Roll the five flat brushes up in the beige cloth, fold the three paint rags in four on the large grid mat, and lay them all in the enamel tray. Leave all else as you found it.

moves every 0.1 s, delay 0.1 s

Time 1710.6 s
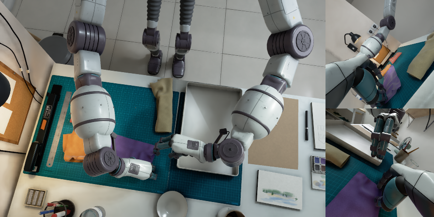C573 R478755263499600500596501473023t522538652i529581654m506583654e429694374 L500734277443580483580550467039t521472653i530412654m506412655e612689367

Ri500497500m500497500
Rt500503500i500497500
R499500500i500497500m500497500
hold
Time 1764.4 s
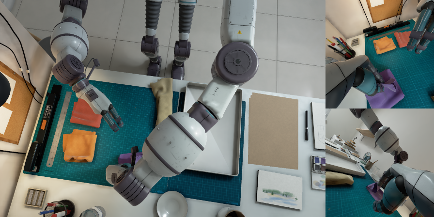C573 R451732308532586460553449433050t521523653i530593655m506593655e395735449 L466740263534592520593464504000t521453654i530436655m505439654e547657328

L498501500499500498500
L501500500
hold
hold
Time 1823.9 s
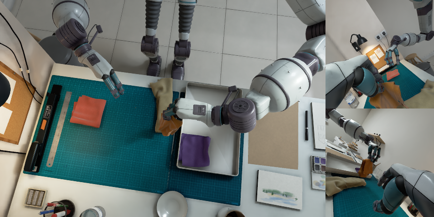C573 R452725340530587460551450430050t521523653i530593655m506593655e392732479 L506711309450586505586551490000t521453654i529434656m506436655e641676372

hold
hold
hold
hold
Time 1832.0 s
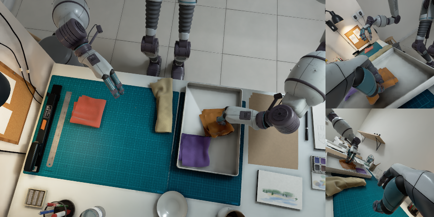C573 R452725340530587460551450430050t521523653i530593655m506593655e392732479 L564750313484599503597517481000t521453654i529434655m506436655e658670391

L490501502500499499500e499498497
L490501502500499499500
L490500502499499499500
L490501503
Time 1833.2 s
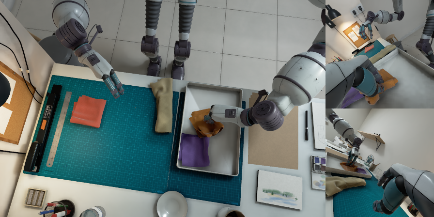C573 R452725340530587460551450430050t521523653i530593655m506593655e392732479 L552750315487599503598514485000t521454654i529435655m506436655e655672387

L490500501
L490500501
L490500501500499501500
hold
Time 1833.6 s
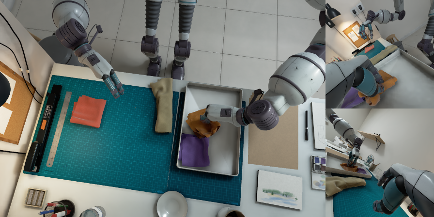C573 R452725340530587460551450430050t521523653i530593655m506593655e392732479 L548750315487599503598514485000t521454654i529435655m506436655e654673386

L498500500
hold
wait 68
L503498502500500501500
L507495503500500503500
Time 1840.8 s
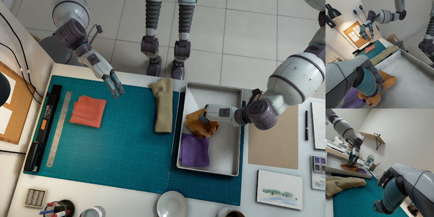C573 R452725340530587460551450430050t521523653i530593655m506593655e392732479 L547750315486599502598514486000t521454654i529435655m506436655e653673386

L510494504500500505500
L511495505501500505500
L511495504501500505500
L509495504501500505500
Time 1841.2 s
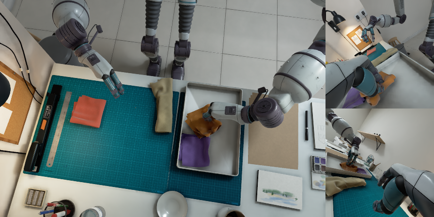C573 R452725340530587460551450430050t521523653i530593655m506593655e392732479 L550748317480598503597520486000t521454654i529435655m506436655e656672390

L509496506501501503500e506493506
L509498507500503502500
L509498508500503501500
L509500508501503501500
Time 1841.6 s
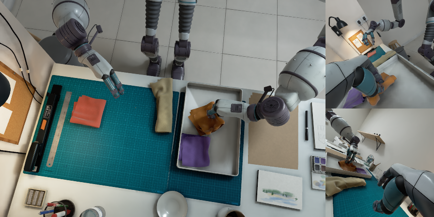C573 R452725340530587460551450430050t521523653i530593655m506593655e392732479 L554746320475597504595525483000t521454654i529434655m506436655e659670393

L510499508501503501500
L509499508501503501500
L509498507500503501500
L509499507500503501500
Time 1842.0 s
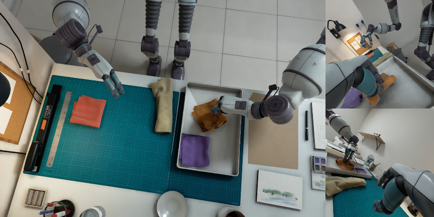C573 R452725340530587460551450430050t521523653i530593655m506593655e392732479 L558746323474596505594527480000t521454654i529434655m506436655e661668395

L509499508500503500500
L509499508501503500500
L509500507501504500500
L509501507500505499500
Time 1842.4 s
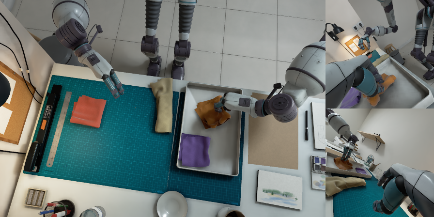C573 R452725340530587460551450430050t521523653i530593655m506593655e392732479 L562745326474596507593527476000t521454654i529434656m506436655e662666397

L509501506500506498500
L509500506500506498500
L508501506500506499500
L508501506500506498500
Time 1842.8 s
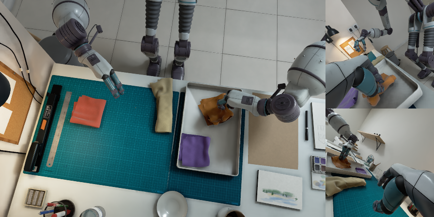C573 R452725340530587460551450430050t521523653i530593655m506593655e392732479 L565746328476597508592526469000t521454654i529434656m506436655e663666398

L509501504499505498500
L509501501499504497500
L509501500499504497500
L508501499499504497500
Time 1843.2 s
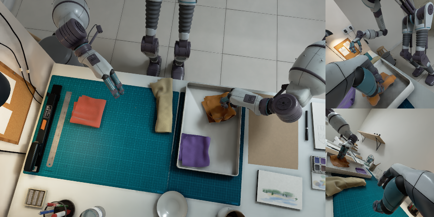C573 R452725340530587460551450430050t521523653i530593655m506593655e392732479 L569746330479597508590523462000t521454654i529434656m506436655e663665398

L509501499499504497500
L508501500499504496500
L505500500
hold
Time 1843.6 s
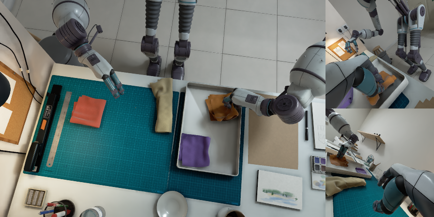C573 R452725340530587460551450430050t521523653i530593655m506593655e392732479 L573747330484598508588518456000t521454654i529434656m506436655e663664397

hold
hold
L498503500499500498500
L496505501498499497500
L495506501498498496500
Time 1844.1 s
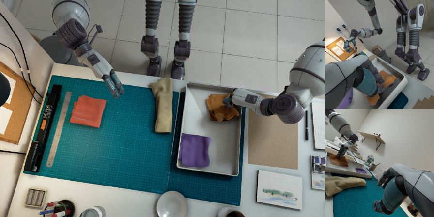C573 R452725340530587460551450430050t521523653i530593655m506593655e392732479 L573747330486599507589515456000t521454654i529434656m506436655e663664397

L496506501498498496500e500497498
L495507501498499496500
L496506501498499496500
L497504501498499497500t501485495i500511496m500503498
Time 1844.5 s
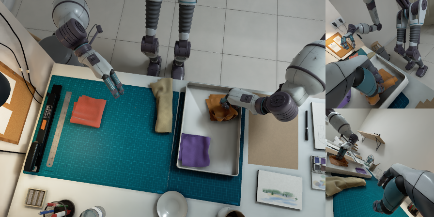C573 R452725340530587460551450430050t521523653i530593655m506593655e392732479 L571750330492600504590509458000t521454654i529434656m506436655e663664396

L498501501t501492498i501504498m500500499
L498501502t500500499i501492501m500494500
Lt500498500i500499499m500498500
L498500501500500499500t500502500i500497499m500496500
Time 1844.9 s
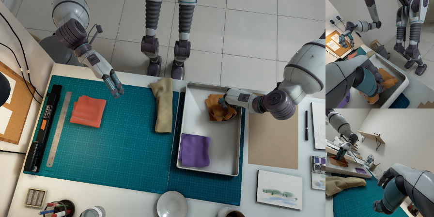C573 R452725340530587460551450430050t521523653i530593655m506593655e392732479 L570751331494600503591507459000t522453653i530432656m506433655e663664396

Lt500501500i500500499m500498500
L498500501t500505500i500495499m500495500
L499500501t500502500i500499500m500499500
L499500501t500504500i500496500m500497500
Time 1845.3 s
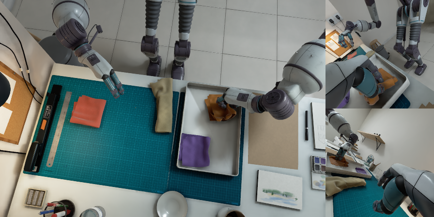C573 R452725340530587460551450430050t521523653i530593655m506593655e392732479 L570751331495600503591506459007t521456653i530428654m506428655e662664396

L499499501t500501500i500499500m500499500
L499493500501499502500t500504500i500496500m500495500
L499486499502499505500t500501500i500499500m500499500
L499482499502499507500t500504500i500496500m500496500
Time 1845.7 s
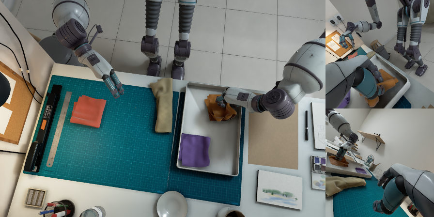C573 R452725340530587460551450430050t521523653i530593655m506593655e392732479 L569749331493600503591508459013t521459653i530425654m506425655e663664397

L500483499503498507500t500501500i500499500m500499500
L500483499503498507500t500504500i500496500m500496500
L498485499503498507500t500501500i500499500m500499500
L494490498504498509500t500504500i500496500m500496500
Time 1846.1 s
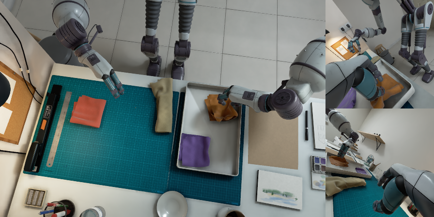C573 R452725340530587460551450430050t521523653i530593655m506593655e392732479 L569742331484599506591517462018t521461653i530423654m506423655e664662398

L490496498505497511500t500501500i500499500m500499500
L487500499505497512500t500504500i500496500m500496500
L486501499504497512500t500501500i500499500m500499500
L486501500504497512500t500504500i500497500m500497500
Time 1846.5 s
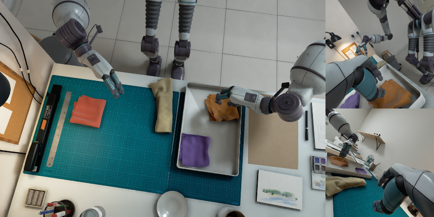C573 R452725340530587460551450430050t521523653i530593655m506593655e392732479 L565739331470595511589532466024t521464653i530420654m506420655e664664399

L487501499504497511500e496509498
L491500499503498508500
hold
hold
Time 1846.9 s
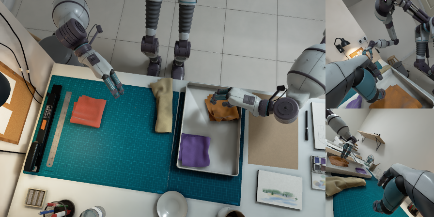C573 R452725340530587460551450430050t521523653i530593655m506593655e392732479 L559739330456589515584547472030t521467653i530417654m505417655e662668398

hold
L499505500500499499500t501497500i500501500m500502500
L497511500500497499500t501496500m500501500
L496514499500497499500t501491498i500505499m500503499
L497513499499497499500t500497500i500502500m500503500
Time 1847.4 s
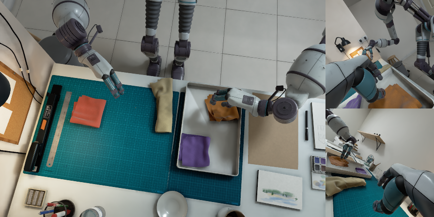C573 R452725340530587460551450430050t521523653i530593655m506593655e392732479 L558741330456589514584547474027t521466653i530418654m506418655e662669398

L497512499499497499500t500496500i500504500m500505500
L496512500500497500500m500505501
L497510499500497500500t500497500i500504500m500505500
L498508499499498499500i500504500
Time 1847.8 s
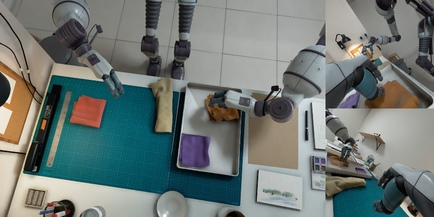C573 R452725340530587460551450430050t521523653i530593655m506593655e392732479 L557746330456589512586545476019t522461653i530421654m506422655e661671399

L499507500499498499500t500497499i500502500m500502499
L499507501500498499500t499500500m500502500
L499507501500498499500t500501500m500501500
L498506500t500496499i500503499m500502499
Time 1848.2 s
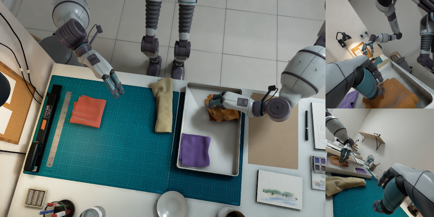C573 R452725340530587460551450430050t521523653i530593655m506593655e392732479 L556750330457589511587545480012t522458653i530425654m506426654e661672399

L495504501t500500501i500501500m501500500
L492502502500501500500t500499500m500501500
L490500503500502500500t500495498i500503499m500503499
L489501504500502501500t500501500i500499500m499500500
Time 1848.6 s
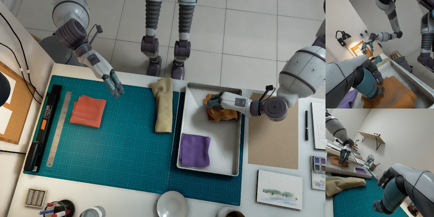C573 R452725340530587460551450430050t521523653i530593655m506593655e392732479 L555751330457590510588544480009t522456653i530426654m506427654e660673399

L489501503500502501500i500500501m500499500e497502495
L489500503i500499501m500498501
L489499503500502500500t500503501
L489500504500502501500t500503501
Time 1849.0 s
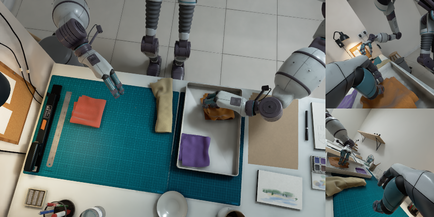C573 R452725340530587460551450430050t521523653i530593655m506593655e392732479 L550751331457589511587545477008t522456652i530426655m506427654e659674397

L490501503500502501500
L490501503500502500500
L490501503500502500500t500503501
L490501503
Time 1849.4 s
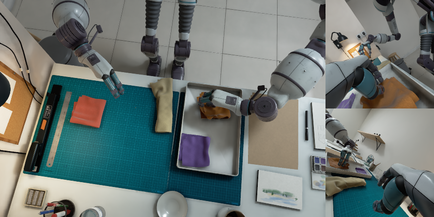C573 R452725340530587460551450430050t521523653i530593655m506593655e392732479 L546751333457589512586545475009t521456653i530427655m506427655e657676396

L491501502501501501500
L491501502
L491502502t500502501
L491502503500501501500
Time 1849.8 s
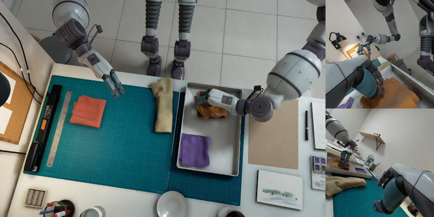C573 R452725340530587460551450430050t521523653i530593655m506593655e392732479 L542751334456589514585546474010t521457653i530427655m506427655e656678394

L491502503
L490502502
L490502502
L491502502500501500500t500503501
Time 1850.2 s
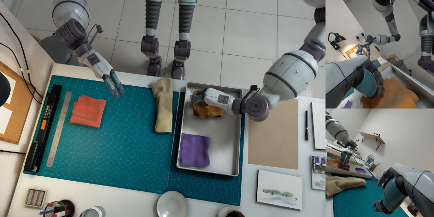C573 R452725340530587460551450430050t521523653i530593655m506593655e392732479 L539751335456589514584546473009t521457653i530427655m506427655e655680393

L491502502e496502495
L491502502500501501500t500504501e496502495
L494502502
hold
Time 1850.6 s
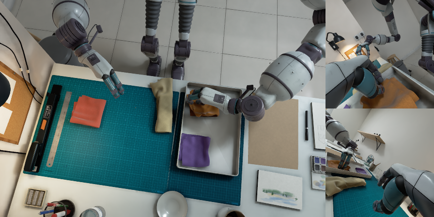C573 R452725340530587460551450430050t521523653i530593655m506593655e392732479 L534751336456589514584547472009t521456654i530427655m506427655e653681392

hold
hold
L500497500t500505500i500499500m500499500
L500492500500499499500t500506500
L500488500t500506500i500498500m500498500
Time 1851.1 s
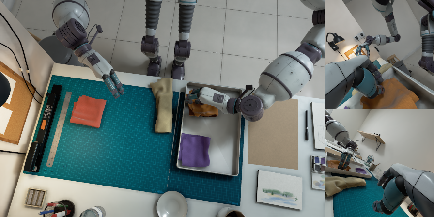C573 R452725340530587460551450430050t521523653i530593655m506593655e392732479 L534751336455588515584547472011t521458654i530427655m506427655e653681392

L500487500t500501500
L499487500500499500500t500499500i500498500m500498500
L498487499500499499500i500498500m500498500
L494486494500498498500t500500499i500497500m500497500
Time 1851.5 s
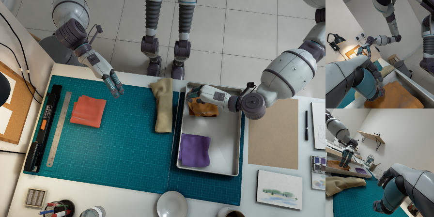C573 R452725340530587460551450430050t521523653i530593655m506593655e392732479 L534746336456589514585546473017t521462654i530425655m506425655e655678392

L488484488500497498500i500498500m500498500
L484482484499497498500t500502500i500497500m500497500
L484482484499497497500e493495485
L485482484499497497500t500504500i500497500m500497500e493494484
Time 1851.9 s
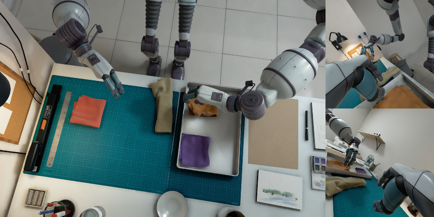C573 R452725340530587460551450430050t521523653i530593655m506593655e392732479 L530739332458590512587543476020t521462653i530422654m506422655e654677389

L485482484499497497500t500502500i500499500
L484483484499497497500t500504500i500497500m500497500
L482483484499497497500t500501500i500498500m500499500
L475488482499497497500t500503500i500497500m500497500
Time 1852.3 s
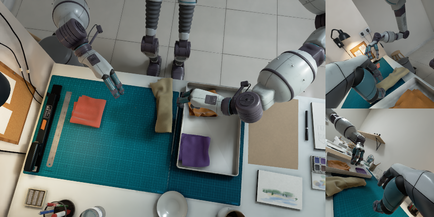C573 R452725340530587460551450430050t521523653i530593655m506593655e392732479 L523732325463592509590539479026t521465653i530419654m506419655e650675382

L467494480499498497500t500501500m500499500
L463497479499499497500t500503500i500497500m500497500e472506470
L462497479499499497500i500499500m500499500e471503469
L462497479499498496500t501503500i500498500m500497500
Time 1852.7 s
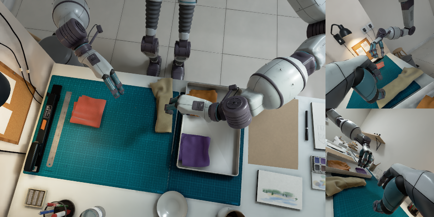C573 R452725340530587460551450430050t521523653i530593655m506593655e392732479 L511729317466594508592534481031t521467653i530416654m505416655e641677372

L462498480499498496500
L462496479498498496500t500502500i500498500m500498500
L462497479498498496500
L462497479498498497500t500502500i500498500m500498500e466497474
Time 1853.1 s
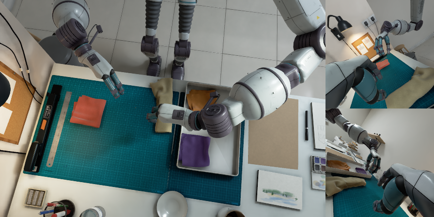C573 R452725340530587460551450430050t521523653i530593655m506593655e392732479 L496728308472596506594529482036t521470653i530414655m505414655e628678360

L465498480498498497500e467495476
L478498488499499498500
L491499496
hold
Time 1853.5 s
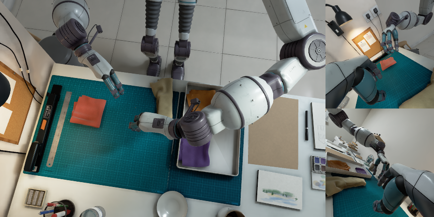C573 R451725340530587460551450430050t521523653i530593655m506593655e392732479 L482727301476597505596524484039t521472653i530412655m505412655e615677350

hold
hold
L500501500
hold
